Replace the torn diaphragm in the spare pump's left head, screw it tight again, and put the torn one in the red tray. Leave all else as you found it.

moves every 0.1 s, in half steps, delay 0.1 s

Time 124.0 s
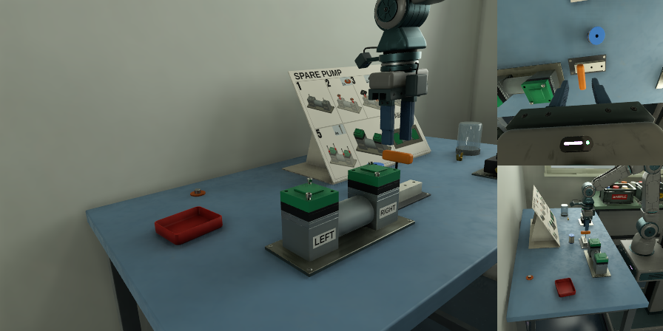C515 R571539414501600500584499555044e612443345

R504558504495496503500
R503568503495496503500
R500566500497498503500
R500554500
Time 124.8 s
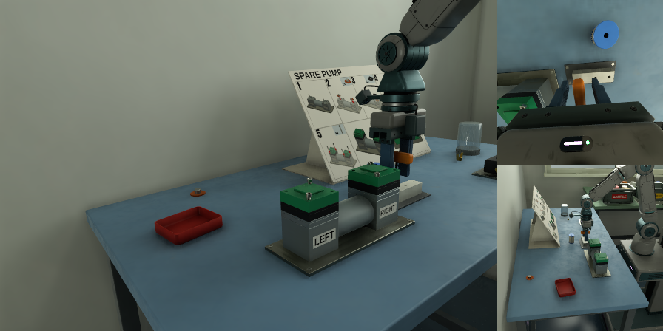C515 R572558414498600497583503556044e608445355

hold
R500500500500500500460
R500500500500500500460
R500500500500500500464
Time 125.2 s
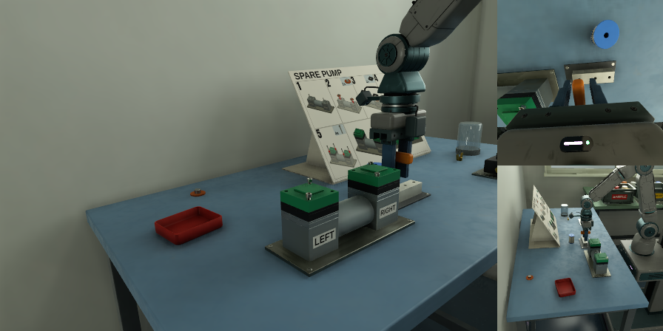C515 R572558414498600497583503556020e608445355

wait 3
R500494500
R500488500
R500478500
R501470501
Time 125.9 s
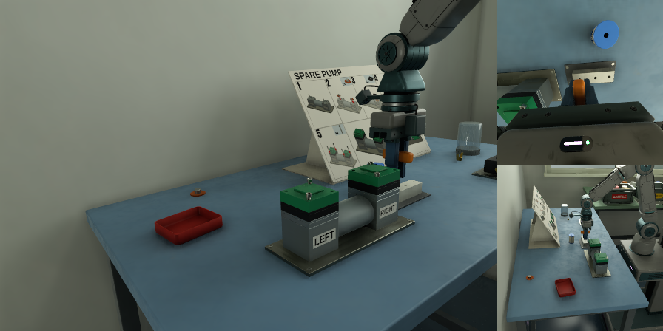C515 R572557414498600497583503556015e608445355

R501452501
R501438501
R501436501
R501448501
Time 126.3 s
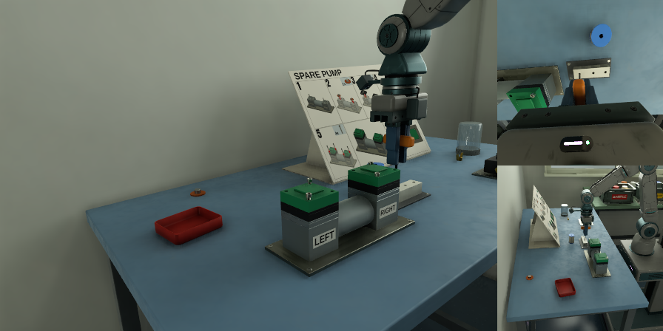C515 R572548414498600497583503556015e610444350

R501466501
R501478501
hold
hold
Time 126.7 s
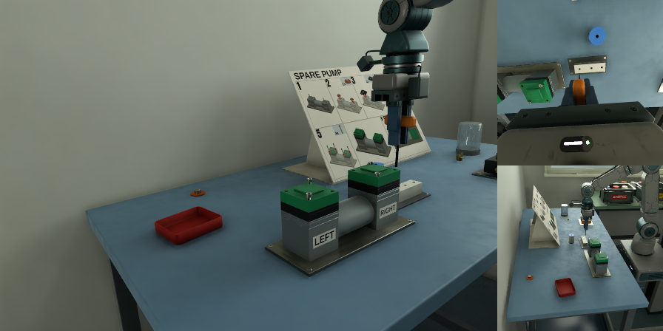C515 R572540415498600497583503556015e612443347

hold
R497482500500496500500
R497460497500488500500
R485430489500480500500
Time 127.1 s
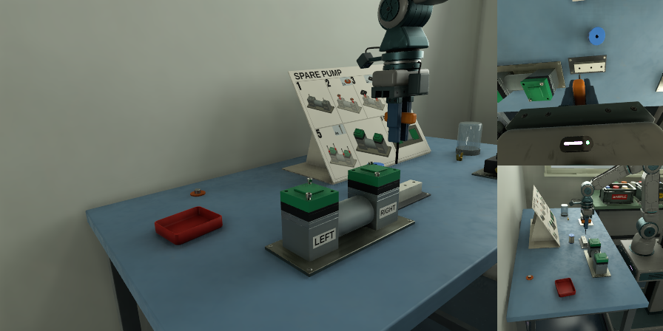C515 R572538415498600497582503558015e612443346

R472414477500472500500
R445422459501468499500
R426446442501468499500
R410474433501468499500
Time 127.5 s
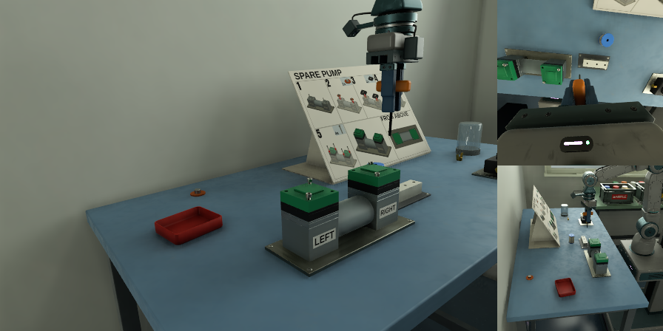C515 R565523409499600498569502572015e613442341

R407490430501466499500
R406500429500466500500
R406502429501466501500
R406500429501468501500
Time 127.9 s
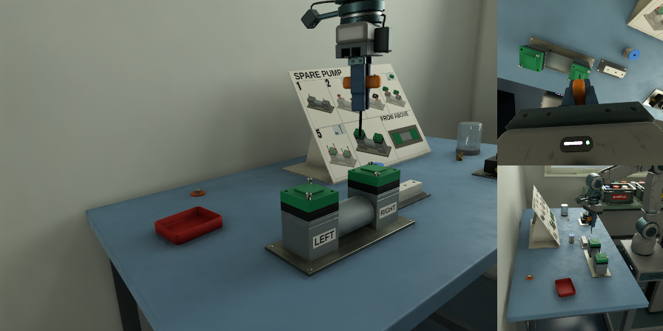C515 R546521395501600498551501586015e611442339

R407500430501468501500
R415502437500470500500
R429502447501476501500
R456506466501484501500
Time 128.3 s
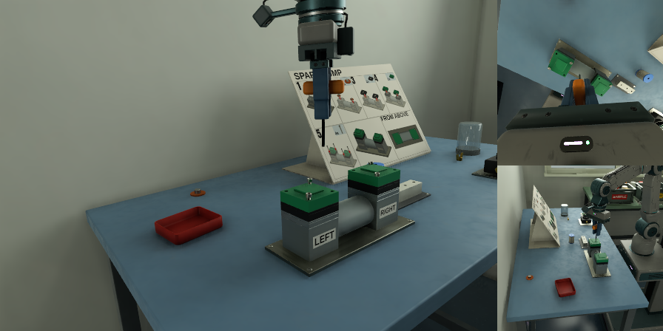C515 R528521382501600499531500595015e605443342

R478508483
R493508496
hold
hold
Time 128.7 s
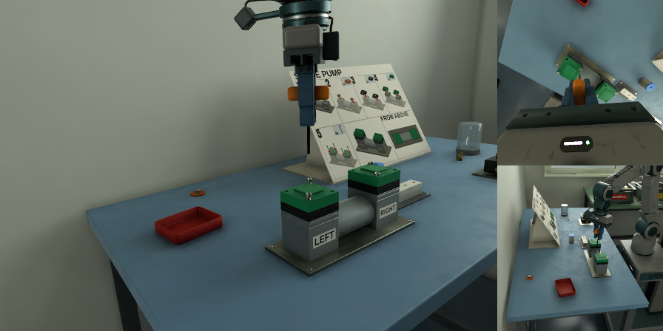C515 R524523378500600500526500597015e602444344

hold
hold
R501510501
R501522501
R500536503
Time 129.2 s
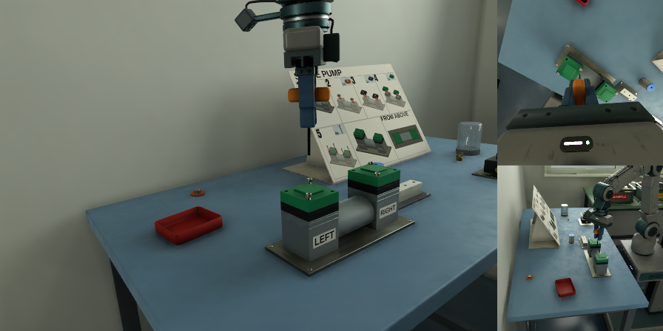C515 R524524378500600500526500597015e602444344

R500542503500498500500
R501536501
R501526501
R501514501
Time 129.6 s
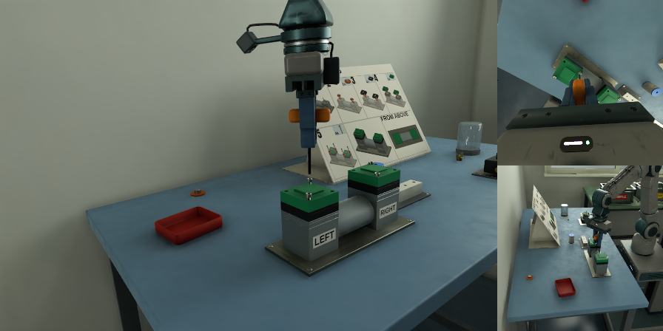C515 R524531379500600500525500597015e601444345

R500510500
R500508500
R500506500
R500504500
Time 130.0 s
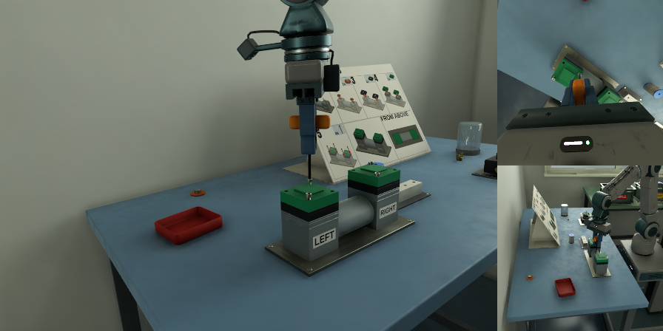C515 R524533379500600500525500597015e600445346

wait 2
R500504500500548500500
R500504500500594500500
R500502500500620500500
R500504500500622500500
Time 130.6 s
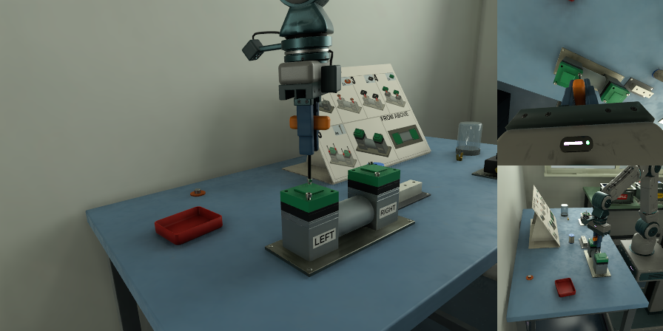C515 R524533379500600500553500585015e600445346

R500502500501622501500
R500502500503622500500
R501502501500622500500
R501502501500620500500
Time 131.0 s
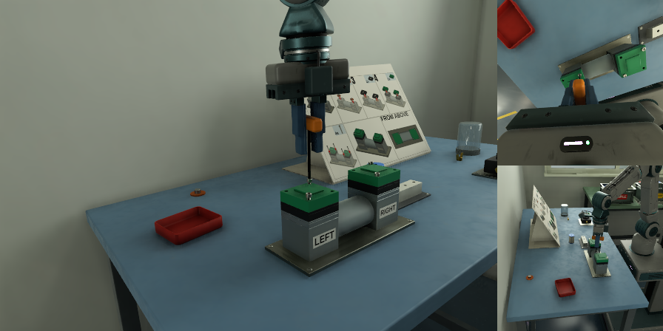C515 R524533379500600500598500518015e600445345

R501502501501608501500
R501502501503588500500
R501502501501554499500
hold
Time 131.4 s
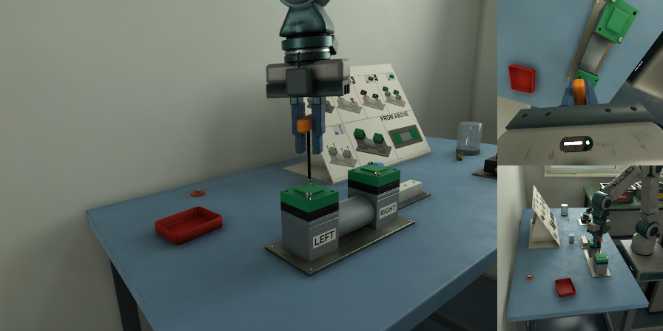C515 R524533378500600500585500448015e599445344

hold
hold
R501502501500454500500
R501502501500408500500
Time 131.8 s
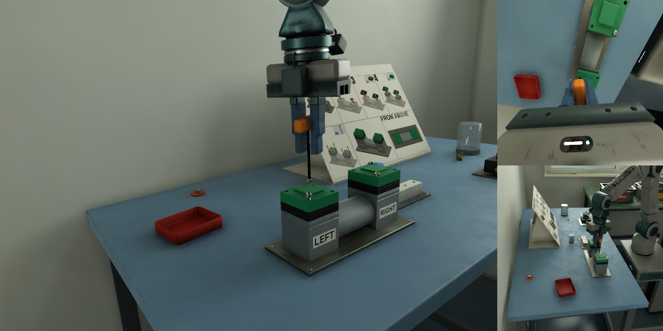C515 R524533378500600500580500440015e599445344

R501502501500380500500
R501502501499378499500
R501502501499376499500
R501502501499376499500
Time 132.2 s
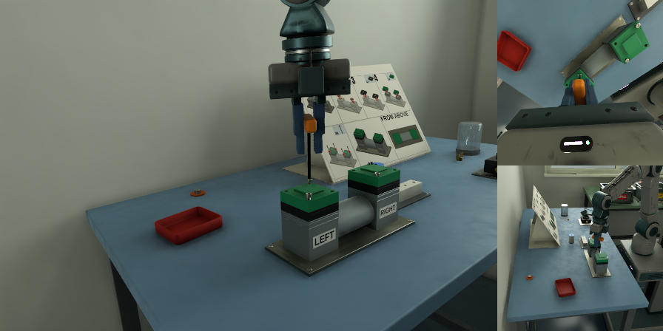C515 R524533379500600500600500506015e600445344

R500502500500376500500
R500502500501378499500
R500502500500378500500
R501504501499378499500
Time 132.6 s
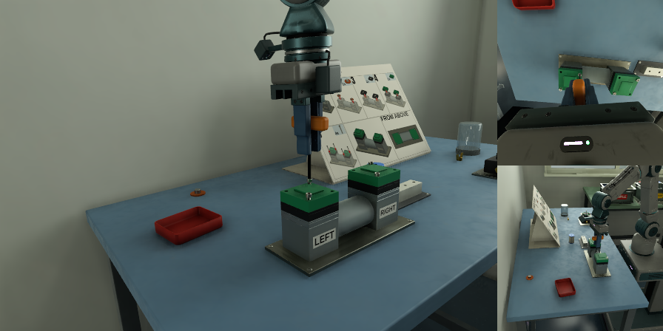C515 R524533379500600500562500578015e600445345

R501504501499376499500
R500504500499382499500
R500504500499408499500
R501504499500440500500
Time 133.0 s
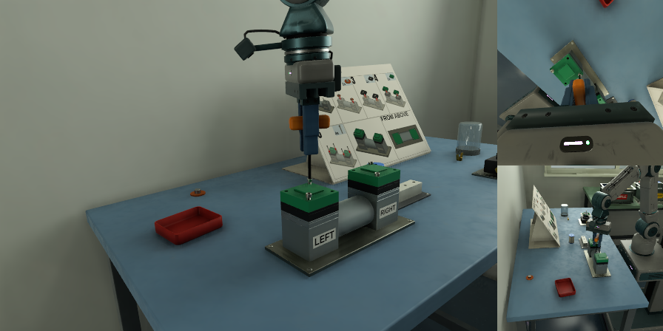C515 R524533379500600500484500599015e600445346

R503504500500470500500
hold
hold
hold
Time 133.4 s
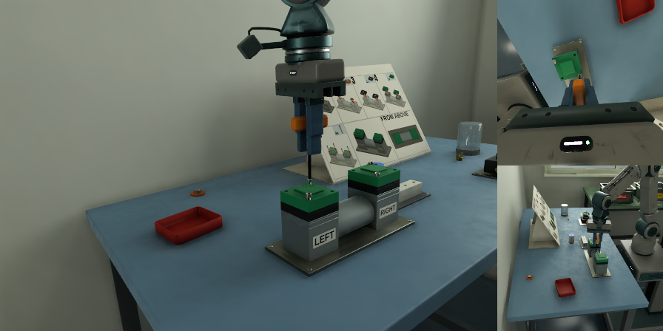C515 R524533379499600500458500591015e601445346

R500496500500504497500
R500490500500506497500
R500484500501506499500
R501480496500506500500
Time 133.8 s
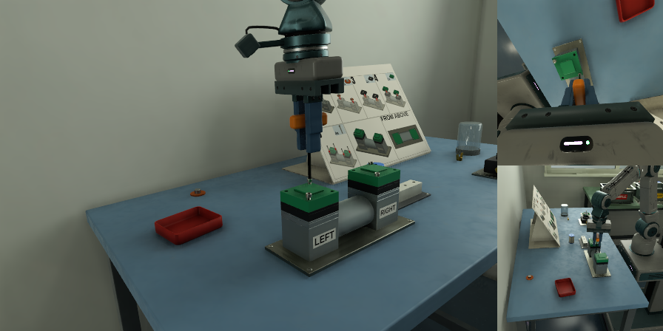C515 R524532379501600500460500592015e600445347

R499476483500526500500
R494474468500550500500
R490480448501568501500
R490488440501574501500
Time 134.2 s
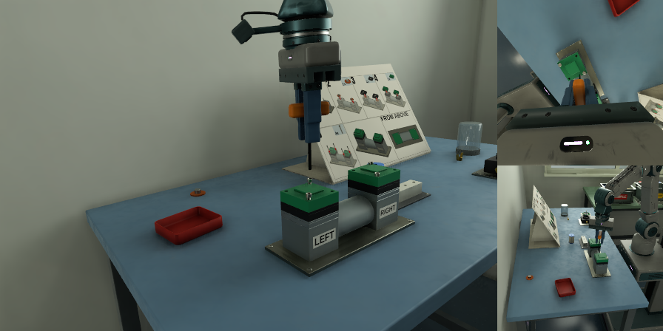C515 R523527375501600500483500598015e602444344

R490494442500568500500
R490496454500556500500
R493500469500540500500
R496500480500526500500
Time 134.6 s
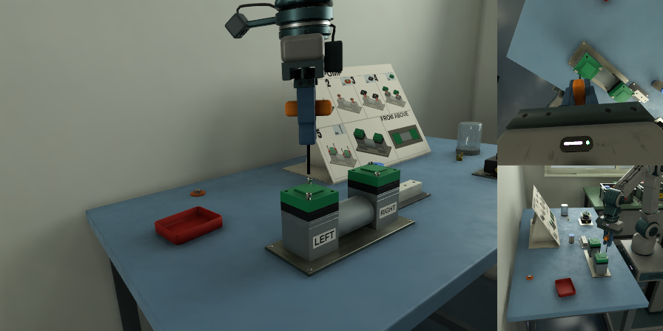C515 R521526364501600500526499597015e603444341

R499500489499512501500
hold
hold
hold
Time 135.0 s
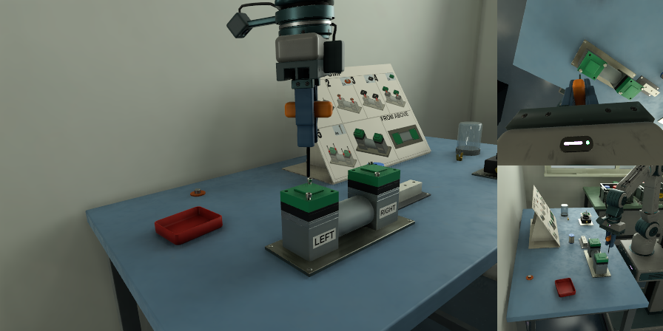C515 R521526362500600500534500594015e603443340

hold
R501512501
R500524503
R500530503
R500526503
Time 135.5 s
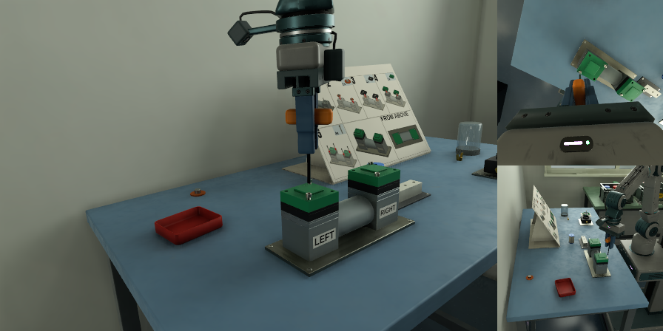C515 R521529362500600500533500594015e602444340

R503518500
R500510500500502500500
R500506500
R500508500
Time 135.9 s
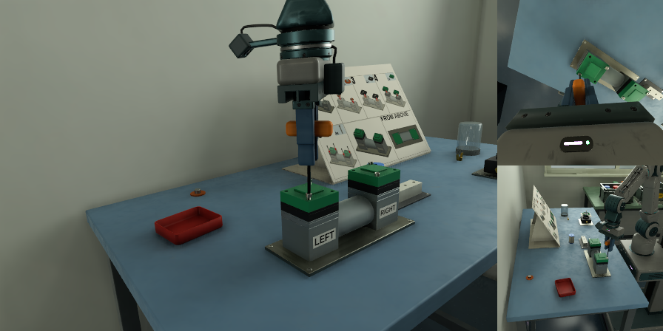C515 R521533362500600500534500594015e601444341

hold
hold
R500504500501546499500
R500504500501592499500
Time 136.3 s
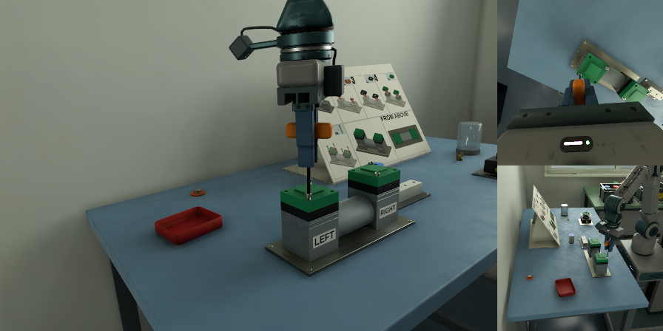C515 R521533362500600500536500593015e601444341

R500504500500620500500
R501504501500622500500
R501502501501622501500
R501502501503622500500
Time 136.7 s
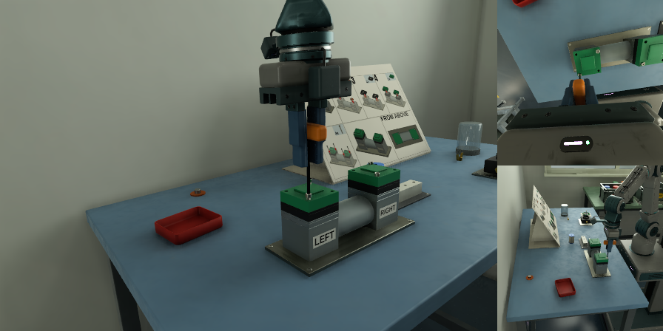C515 R521533362500600499592500540015e601444341

R501502501503622500500
R501502501501620499500
R501502501500608500500
R501502501500588500500
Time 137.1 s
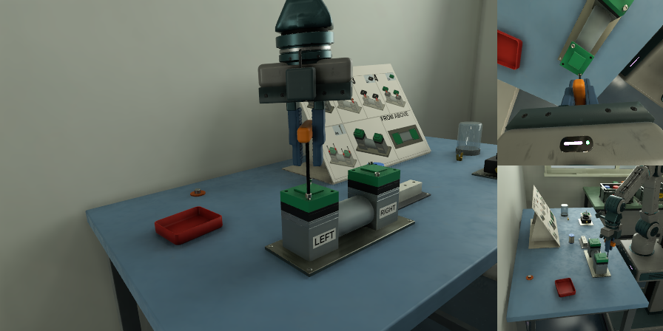C515 R521533362500600500592500460015e601444340

R501502501501554499500
R501502501501522499500
hold
hold
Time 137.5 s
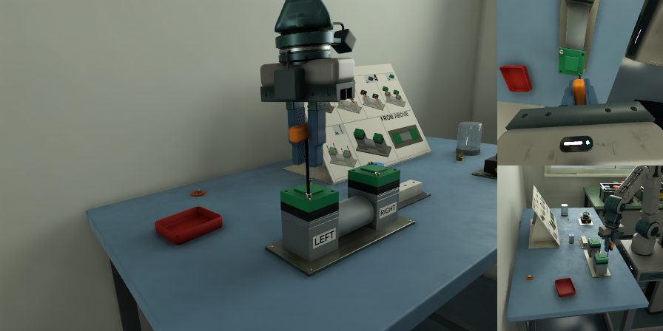C515 R521533362500600499574500433015e600444340

R501502501501454499500
R501502501501406499500
R501502501500378500500
R501502501499378499500
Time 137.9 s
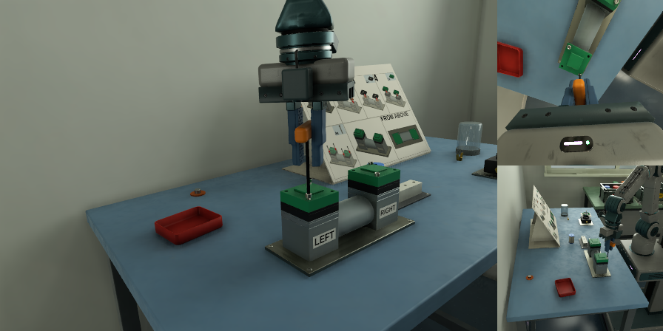C515 R521533362500600500594500467015e601444340

R501502501499378499500
R501502501500376497500
R501502501500376500500
R501502501500376500500
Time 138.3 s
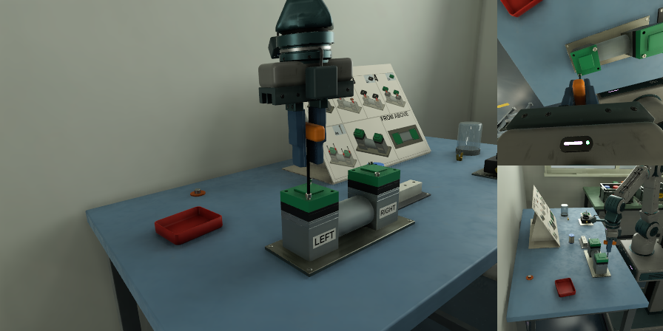C515 R521533362500600500588500548015e601444341

R501504501499378499500
R501504501500378497500
R501504501500378497500
R500504500500382500500
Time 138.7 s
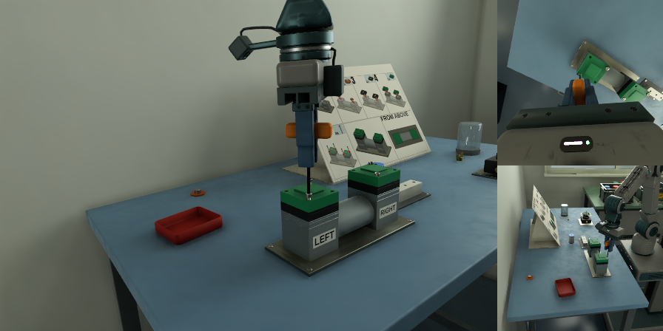C515 R521533362500600500523500597015e601444341

R500504500500408500500
R501504501500438500500
R501504501499470499500
R501504501499488499500
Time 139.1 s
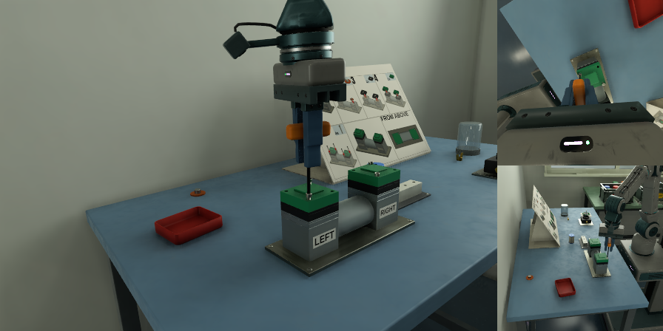C515 R521533362500600500467500595015e601444342

hold
hold
hold
R501496499501504499500
R501488499501508499500
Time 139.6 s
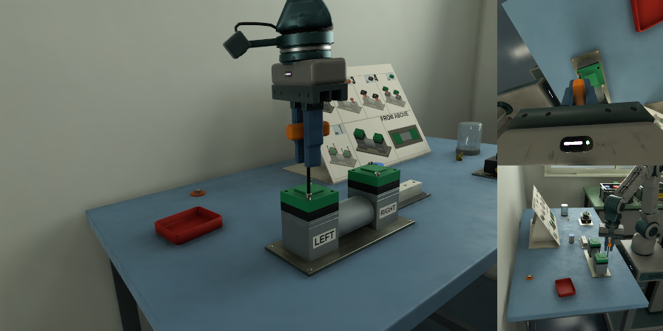C515 R521533362500600500465500594015e601444342

R501480499500508500500
R504472504500508500500
R521464522500518500500
R540460542500532500500
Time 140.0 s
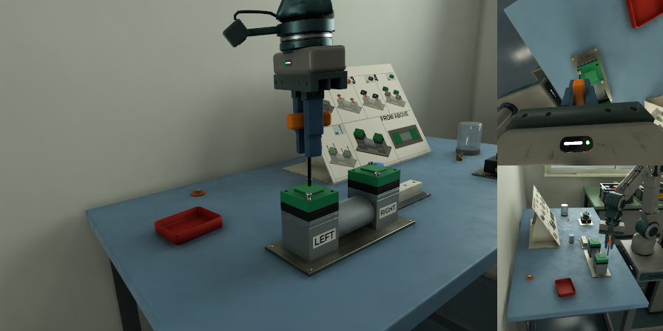C515 R522529363500600500471500596015e602444341

R561470563500544500500
R573486574500550500500
R578498581500552500500
R579500582500552500500
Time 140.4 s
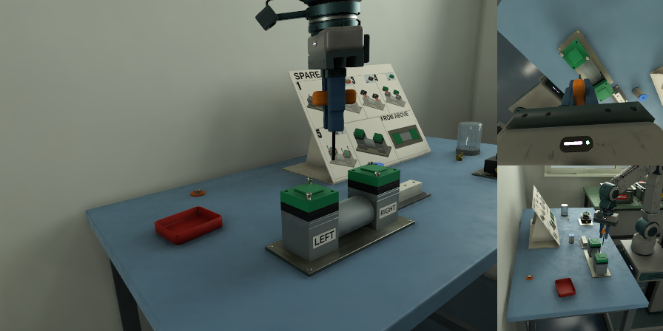C515 R534524375500600500502500600015e609442337

R579502582501552499500
R578502581501552499500
R579502579501550499500
R578502581500550500500
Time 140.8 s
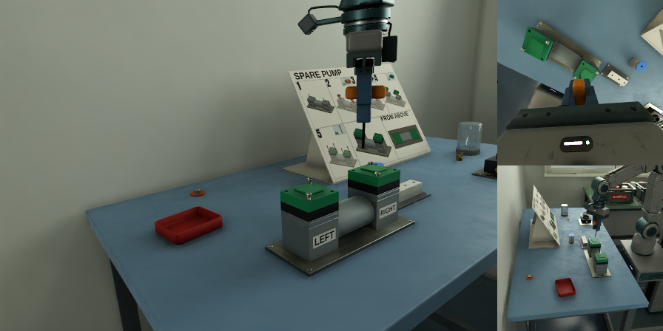C515 R550524392500600500537500593015e613442336

R578506581500552500500
R576514580500552500500
R570536571501552499500
R558558561501548499500
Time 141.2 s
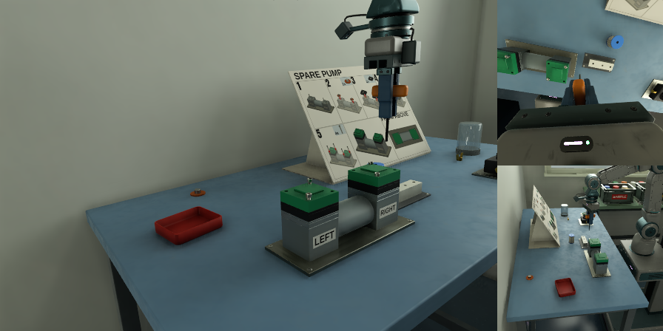C515 R565526408500600499567501574015e614442338

R536574538501536499500
R515576516501522499500
R503566503501510499500
R500552500
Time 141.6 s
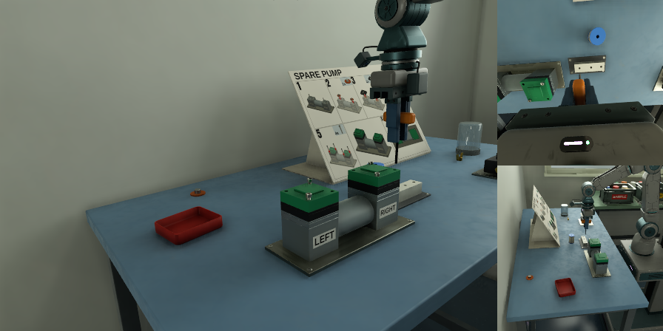C515 R572541414501600500582500557015e612443345

R500536500
R500524500
hold
R500504500
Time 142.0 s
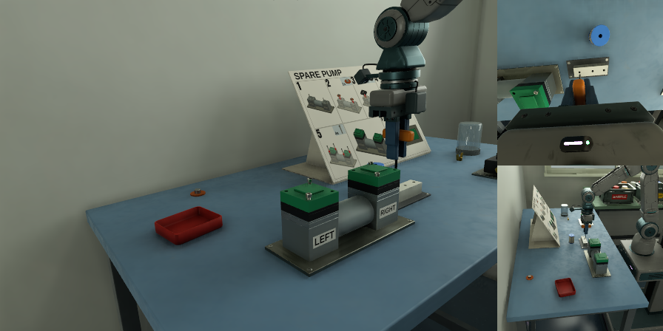C515 R572548414501600500582499557015e610444349

hold
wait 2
R499508499
R499518499
R500522497
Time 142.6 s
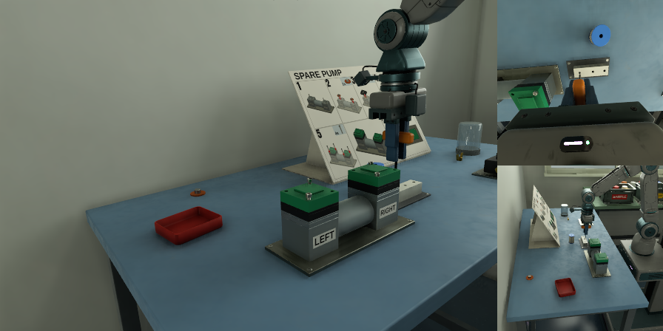C515 R572549414501600500582499557015e610444349

R501518499
R501514499
R500512500
R499512501
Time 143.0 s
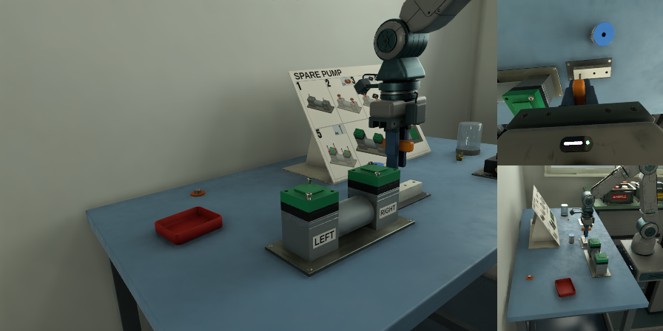C515 R572552414501600500582499557015e609444351

R500510500
R500508500
hold
hold
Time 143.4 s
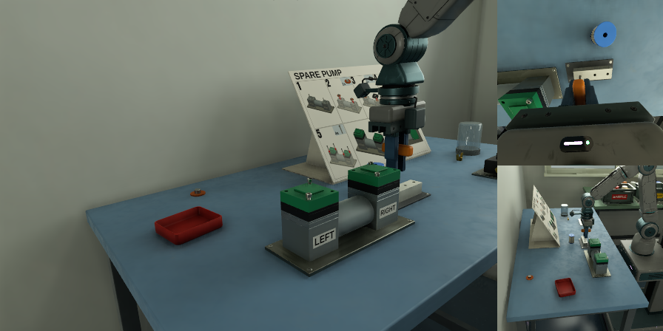C515 R572554414501600500582499557015e608445352

hold
R500504500
R500508500
R500516500
R500518500
R501516499
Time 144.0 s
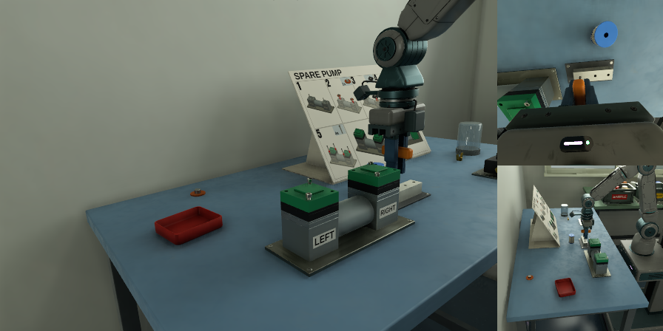C515 R571556414501600500582499557015e608445353

R500510500
hold
hold
hold
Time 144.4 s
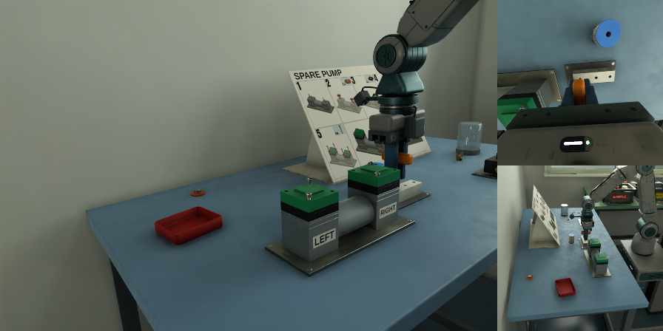C515 R572558414501600500582499557015e607445354

R500500500500500500529
hold
hold
hold
